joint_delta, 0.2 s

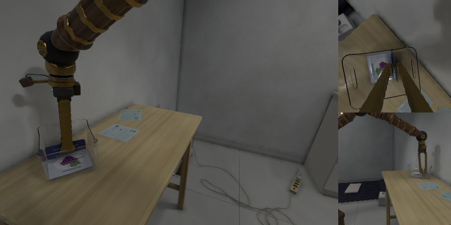R joints -37 53 65 1 55 117, 918 693 49, 9 9 -99, 98 17 10, 13. Camera 299 599 395, 84 -40 -37, -41 -91 6

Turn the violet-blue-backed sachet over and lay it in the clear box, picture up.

R500500500500500500502
